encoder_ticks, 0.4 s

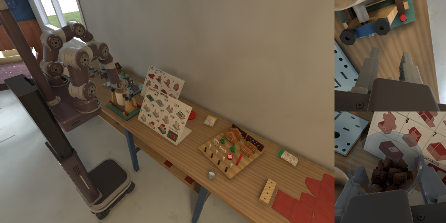R joints -21 9 76 83 6 -46 -26, 500 -34 256, 81 24 -53, 47 -81 35, 72. L joints 1 23 44 92 1 21 -120, 410 194 208, -1 0 -100, -88 48 1, 33. Torso joints 924. Base. Camera -217 -1008 993, 57 49 -65, 65 -76 0
1804,2152,2910,2997,2116,1519,1757,72,2059,2308,2552,3095,2055,2289,684,33,924,0,0,2048

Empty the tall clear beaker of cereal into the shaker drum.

1731,2174,2911,2992,2279,1456,1578,69,2059,2307,2552,3096,2055,2289,683,33,924,0,0,2048
